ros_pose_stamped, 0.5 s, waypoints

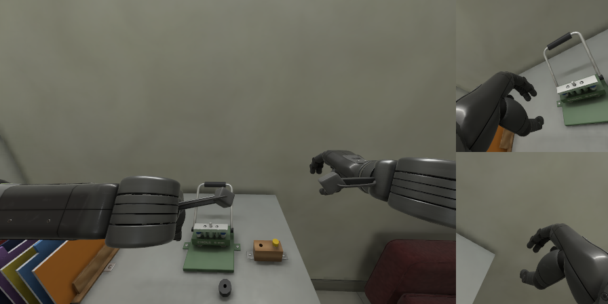R 542 -234 272, 55 -2 -83, 83 -2 55, 42, tips 15 18 124, 24 76 125, 6 75 125, -10 40 66, -21 39 60. L 467 132 188, 18 7 -98, -93 -31 -20, 39, tips 15 -21 124, 23 -76 125, 6 -74 125, -10 -40 65, -21 -39 59. Base. Camera 187 1 486, 93 2 -36, 2 -100 -1
right_pose: {position: {x: 0.5419, y: -0.2336, z: 0.2724}, orientation: {x: 0.687, y: 0.667, z: 0.200, w: 0.208}}
right_gripper: {position: 0.0421}
right_thumb: {thumb_x: 0.0147, thumb_y: 0.0183, thumb_z: 0.1241}
right_index: {index_x: 0.0238, index_y: 0.0755, index_z: 0.1252}
right_middle: {middle_x: 0.0065, middle_y: 0.0753, middle_z: 0.1251}
right_ring: {ring_x: -0.0100, ring_y: 0.0401, ring_z: 0.0662}
right_little: {little_x: -0.0211, little_y: 0.0387, little_z: 0.0600}
left_pose: {position: {x: 0.4671, y: 0.1318, z: 0.1877}, orientation: {x: -0.806, y: 0.584, z: -0.054, w: 0.083}}
left_gripper: {position: 0.0393}
left_thumb: {thumb_x: 0.0152, thumb_y: -0.0205, thumb_z: 0.1242}
left_index: {index_x: 0.0232, index_y: -0.0758, index_z: 0.1255}
left_middle: {middle_x: 0.0060, middle_y: -0.0739, middle_z: 0.1248}
left_ring: {ring_x: -0.0098, ring_y: -0.0399, ring_z: 0.0651}
left_little: {little_x: -0.0213, little_y: -0.0391, little_z: 0.0586}
base: {forward: 0.0000, left: 0.0000, turn_left: 0.000}

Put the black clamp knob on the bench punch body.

right_pose: {position: {x: 0.5417, y: -0.2360, z: 0.2730}, orientation: {x: 0.687, y: 0.666, z: 0.200, w: 0.212}}
right_gripper: {position: 0.0423}
right_thumb: {thumb_x: 0.0148, thumb_y: 0.0182, thumb_z: 0.1241}
right_index: {index_x: 0.0238, index_y: 0.0756, index_z: 0.1252}
right_middle: {middle_x: 0.0064, middle_y: 0.0758, middle_z: 0.1250}
right_ring: {ring_x: -0.0100, ring_y: 0.0402, ring_z: 0.0662}
right_little: {little_x: -0.0209, little_y: 0.0386, little_z: 0.0600}
left_pose: {position: {x: 0.4324, y: 0.0296, z: 0.1377}, orientation: {x: -0.814, y: 0.580, z: -0.002, w: 0.011}}
left_gripper: {position: 0.0412}
left_thumb: {thumb_x: 0.0152, thumb_y: -0.0185, thumb_z: 0.1242}
left_index: {index_x: 0.0232, index_y: -0.0748, index_z: 0.1255}
left_middle: {middle_x: 0.0060, middle_y: -0.0749, middle_z: 0.1248}
left_ring: {ring_x: -0.0098, ring_y: -0.0399, ring_z: 0.0661}
left_little: {little_x: -0.0213, little_y: -0.0391, little_z: 0.0596}
base: {forward: 0.0001, left: 0.0001, turn_left: 0.000}
